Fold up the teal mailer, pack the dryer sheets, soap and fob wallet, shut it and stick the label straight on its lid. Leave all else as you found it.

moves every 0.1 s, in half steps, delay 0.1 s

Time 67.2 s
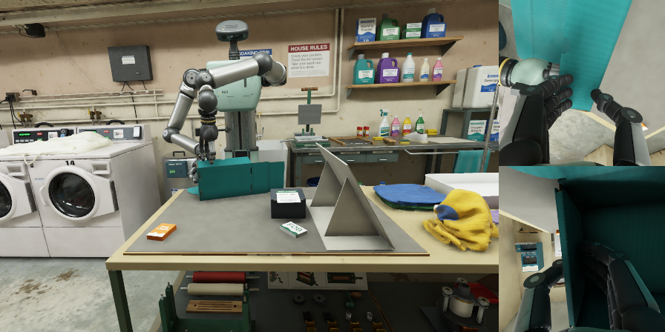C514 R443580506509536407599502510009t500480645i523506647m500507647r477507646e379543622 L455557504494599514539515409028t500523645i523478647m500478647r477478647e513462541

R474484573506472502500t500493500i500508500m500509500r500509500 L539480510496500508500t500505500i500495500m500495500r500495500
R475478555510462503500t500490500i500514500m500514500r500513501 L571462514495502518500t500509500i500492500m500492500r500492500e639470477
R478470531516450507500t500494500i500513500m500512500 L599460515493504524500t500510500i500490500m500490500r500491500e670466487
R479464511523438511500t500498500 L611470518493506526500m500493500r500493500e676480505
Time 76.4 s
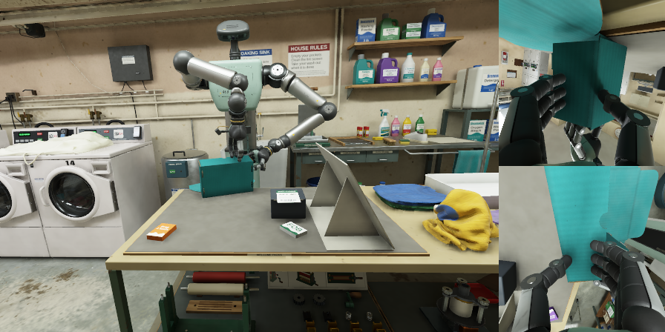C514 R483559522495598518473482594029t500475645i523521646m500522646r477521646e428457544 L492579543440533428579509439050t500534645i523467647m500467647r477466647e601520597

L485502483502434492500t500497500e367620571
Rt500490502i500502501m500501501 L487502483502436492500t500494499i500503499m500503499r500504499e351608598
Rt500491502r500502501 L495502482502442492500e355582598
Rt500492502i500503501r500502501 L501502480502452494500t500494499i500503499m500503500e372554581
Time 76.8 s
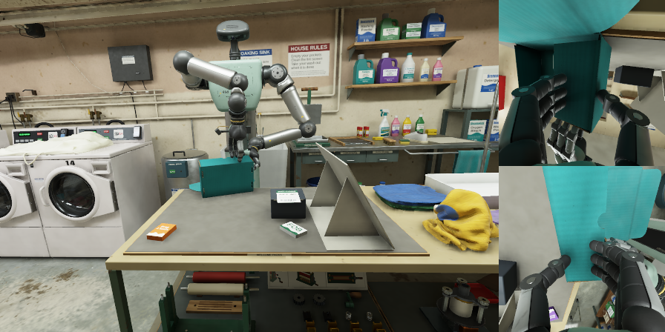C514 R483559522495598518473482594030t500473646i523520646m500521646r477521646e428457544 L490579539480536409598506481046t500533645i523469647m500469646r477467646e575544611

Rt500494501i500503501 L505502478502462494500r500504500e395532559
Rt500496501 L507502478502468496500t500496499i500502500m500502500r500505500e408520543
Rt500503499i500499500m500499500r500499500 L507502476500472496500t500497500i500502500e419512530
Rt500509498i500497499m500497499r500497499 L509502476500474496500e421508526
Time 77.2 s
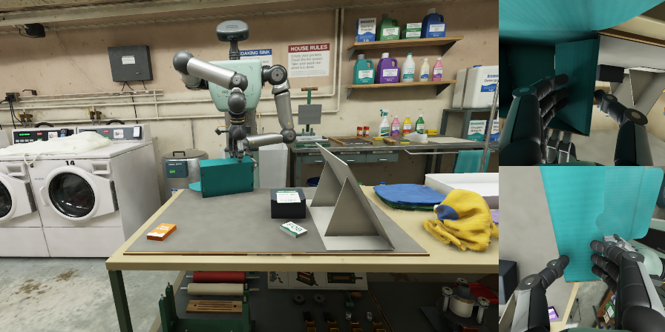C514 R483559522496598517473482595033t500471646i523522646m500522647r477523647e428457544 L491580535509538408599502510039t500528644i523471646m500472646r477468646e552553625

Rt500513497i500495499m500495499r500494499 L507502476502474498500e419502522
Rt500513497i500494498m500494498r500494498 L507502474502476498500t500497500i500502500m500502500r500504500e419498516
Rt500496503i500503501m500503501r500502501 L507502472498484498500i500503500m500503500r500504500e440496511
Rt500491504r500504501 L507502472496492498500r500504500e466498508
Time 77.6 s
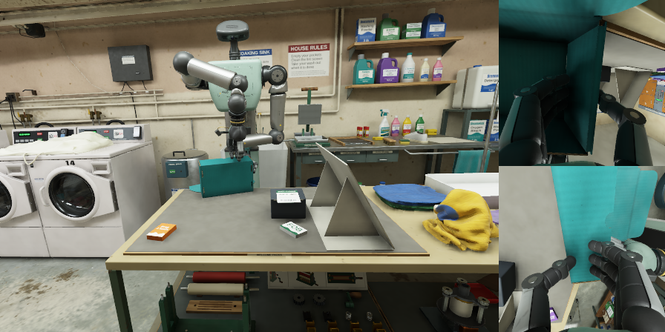C514 R483560522495598518473481594016t500484641i523518645m500518646r477518646e429458543 L493581530527538412596500529036t500526644i523473646m500473646r477471646e535553630

Rt500488505 L507502484t500497499i500503500m500503500r500504500e487498511
Rt500489504i500505501m500505501 L510500493500502500500t500495499m500503500e503498514
L510498499500504500500t500494499i500503500r500505500e511498517
Rt500491503i500504501 L510500503500504500500t500494499m500504500r500506500e511500519
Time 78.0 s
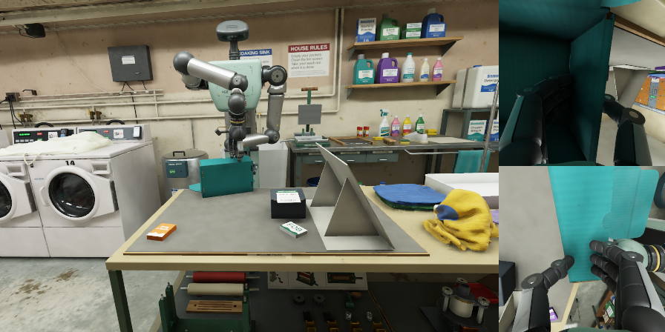C514 R483560522495598518473481594024t500479644i523521646m500521646r477521647e429457544 L494581527529536411595499531032t500524644i523476646m500475646r477472646e531553633

L508500506500504502500t500494499i500503500m500506499r500508499e511500521
Rt500490504 L508498508500504502500t500494499i500504500m500507499r500508499e511498521
L506498508500504500500t500494498i500505499r500508499e511496521
Rt500488504m500499500 L508498508500504500500t500494498i500506498m500507498r500509498e509496520
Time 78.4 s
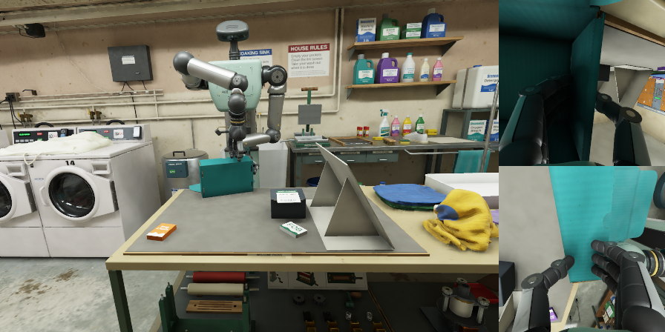C514 R483560523495598519473481594026t500480643i523523647m500523647r477522647e429457544 L495581528526536411596500528024t500519643i523478646m500477646r477475646e533552638

Rt500487504i500499500 Lt500493498i500507498m500509498r500511498e505498520
Rt500486505 L508498506i500508498m500510497
Rt500485505 Lt500493498r500512497e501498510
Rt500484505i500499500 Li500509498m500511497
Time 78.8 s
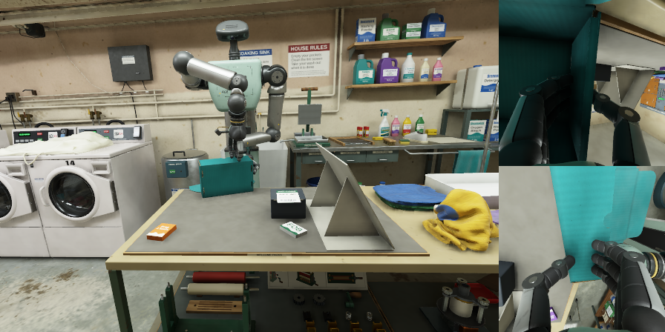C514 R483560523495598519472481594025t500480644i523523647m500523647r477522647e429457543 L495581528524536410597500526021t500516643i523479646m500477647r477475647e533552641

Rt500484504 Lt500492497i500510497m500511497r500512496
Rt500484504 Lt500491497i500510497m500511497r500512497
Rt500483504 Lt500490496i500510497m500511497r500511497
Lt500490496i500510497r500510497
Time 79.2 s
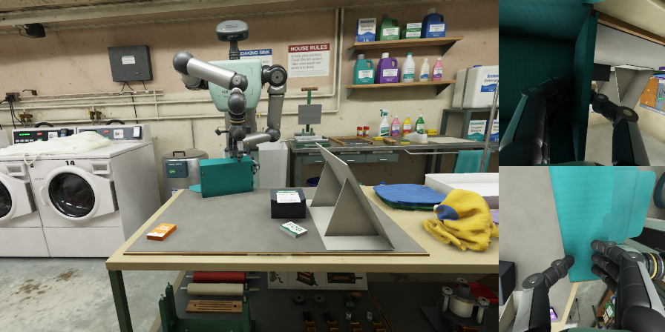C514 R483560523495598518472481594025t500479644i523523647m500522647r477522647e429457543 L496581528524536410597500526015t500513642i523482646m500481646r477480646e532551641

Rt500482504 L500498506t500489495i500510497m500510497r500510497
Lt500488495i500510497m500510497
Lt500488495i500510497r500509498
Rt500482503 Lt500488494i500510497m500509497
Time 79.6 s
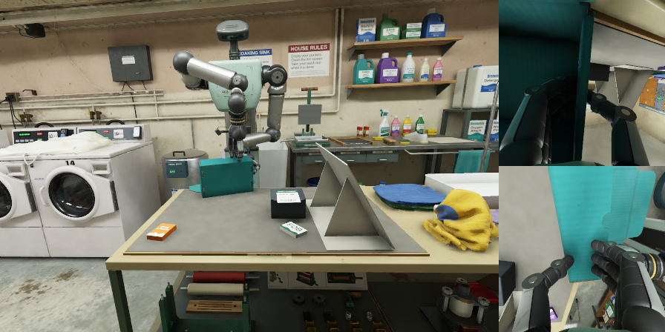C514 R483559523495598518473481594026t500478645i523523647m500522647r477522647e428457543 L497581528525536410596499526006t500510642i523486645m500486645r477486645e533551641

Lt500489495i500508497m500507498r500507498
L492498506500500500500t500495498i500503499m500503499r500503499
Rt500484503 L486498505500496500500t500500499i500499500m500499500r500499500
L482498503500496500500t500500499
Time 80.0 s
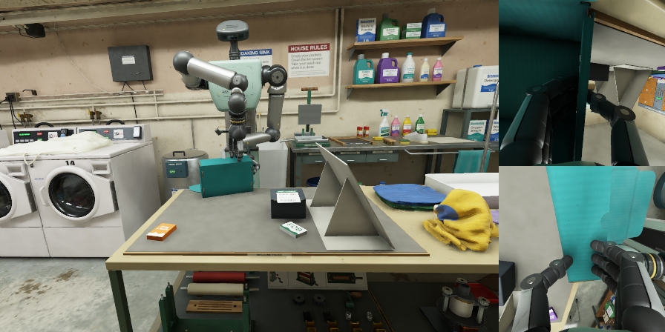C514 R483559523495598518473481594028t500477644i523522647m500522647r477522647e428457544 L496581528526536410596499527006t500511642i523488645m500487645r477487645e532551641

Rt500485503 L480498501500496500500t500500499i500498500m500498500r500498500e464496504
Rt500486503i500501500 L484500493500496500500i500498500m500498500r500498500e464496500
Rt500487503 L489502483500496500500t500503501i500498501m500498501r500498501
Rt500488503 L493500486t500502501i500502501m500502501r500502501
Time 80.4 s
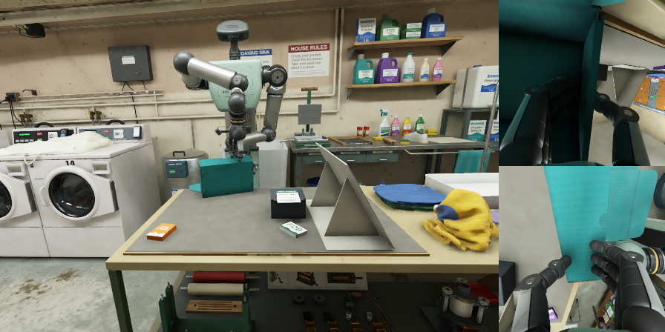C514 R483559523495598518473481594030t500473645i523521646m500521646r477522647e429457544 L495581527530536412595499532014t500517644i523486645m500486645r477486645e526551641

Rt500492503i500502500 L496500494500504502500t500502501
Rt500494502 L500498502500506502500i500504501m500504501r500504501
Rt500496502 L502498508500506500500i500504500m500504500r500504500
Rt500497502 L503498510498506500500i500505500m500505500r500505500
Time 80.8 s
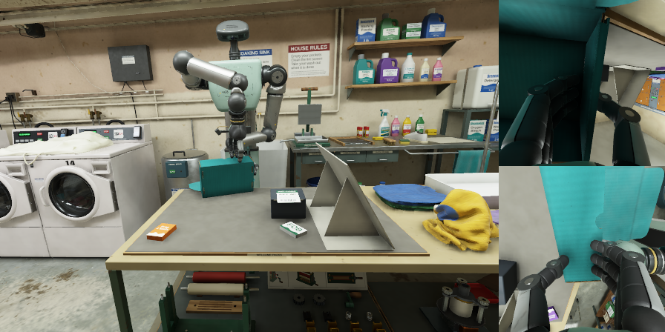C514 R483559522495598517473482594033t500470646i523522646m500521646r477522647e428457544 L495581526528537411595499530015t500521645i523488647m500488647r477488647e526551641

Rt500499502m500502500 L505498510498506500500i500505500m500505500r500505500
Rt500500502 L504498508i500505500m500505500r500505500
Rt500500501i500499500m500501500 L504498506500504502500t500498500i500501500m500501500r500501500
Rt500499501m500499500 L504498504t500490497i500504498m500504498r500504498
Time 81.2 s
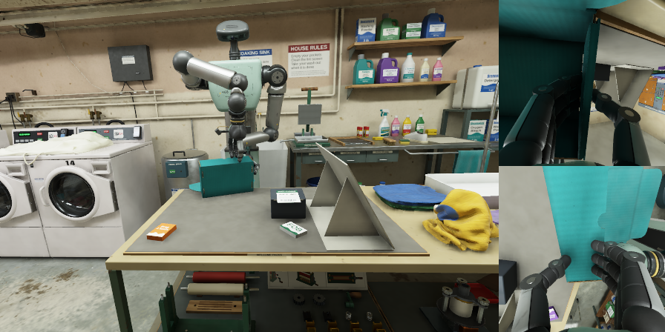C514 R483559522496598517473482595030t500474646i523523646m500523647r477522647e428457544 L495581528525536410596500527011t500520645i523492647m500492647r477492647e530551643

Rm500499500 L506498502t500481492i500509495m500509495r500509495
Rt500497502 Lt500473486i500515492m500515492r500515492
hold
Li500516493m500516493r500515493
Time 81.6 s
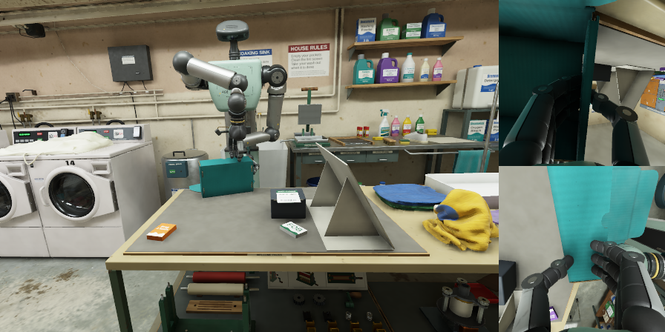C514 R483560522496598518472482594026t500478644i523522646m500522647r477522647e428457544 L495581528524536410597500525004t500514643i523493646m500493646r477493646e531551643

Rt500494503
hold
Rt500493503 L506498500
Rt500492503 Lt500478489i500514493m500514493r500514494
L504498500500488498500t500484493i500511495m500511495r500511496
L500496502502480496500t500489495i500509496m500508496r500508497
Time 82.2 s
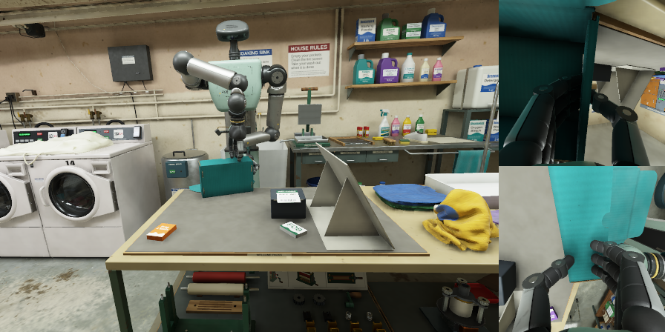C514 R483560522496598518472481594025t500479644i523522646m500522647r477522647e429457544 L495581529523536410597500525003t500514643i523493647m500493646r477493646e532551643

Rt500491502 L500496502502484498500t500492497i500507497m500507497r500507498
Lt500493498i500506498m500506498r500506498
Rt500490503 L504496502500496500500t500494498i500505498m500505498r500505498
Rt500490503 Lt500495498i500504498
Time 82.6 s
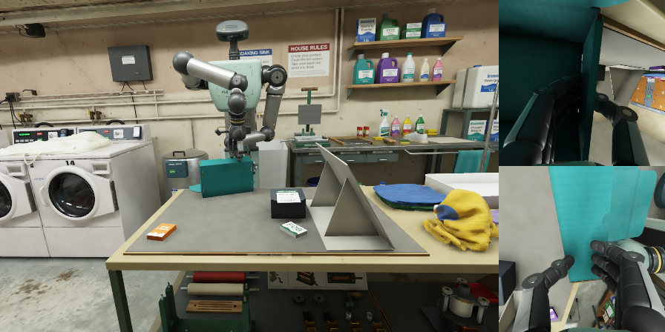C514 R483560522496598518472481594025t500479644i523522646m500522647r477522647e429457543 L495581529532536413594499534005t500516644i523493647m500493646r477492646e524550642

L504498502m500504498r500505498
Rt500490503 Lt500496498
R496514506
R492486506t500489503 Lt500489495i500508497m500508497r500508497
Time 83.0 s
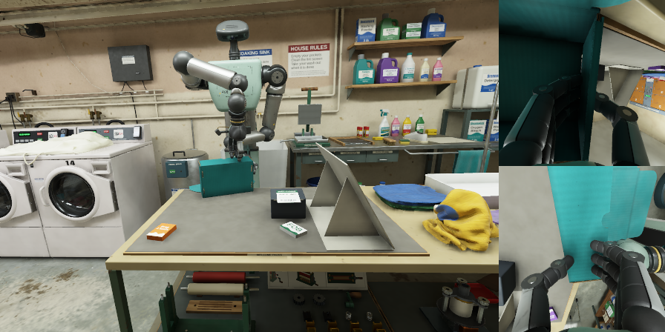C514 R483560522495598518472481594026t500478644i523522646m500522647r477522647e429457543 L495581529533536413594499535006t500516644i523493647m500492646r477492646e523550642

R484454509t500488503i500501500m500501500r500501500e486456505 Lt500481491i500512495m500512495r500512495
R448446511502514498500t500496501e432448505 Lt500480490r500512495
R403460517502532492500t500504499e370468509 Lt500480490i500511495
R369476523501540488500t500506498
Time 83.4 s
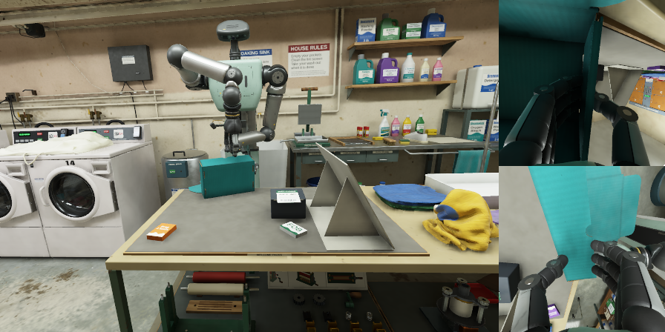C514 R476552524497598519479480596036t500469647i523522646m500523647r477522647e422450544 L496581529533537413594499535004t500516644i523494646m500494646r477494646e523550642

R355484523501542488500t500506498 L494498500500502500500
R353486524499544490500 L503498474510524499500
R357486523499544490500 L513494443520554499500
R369488525501540490500t500501500e360506587 L519490431524568497500
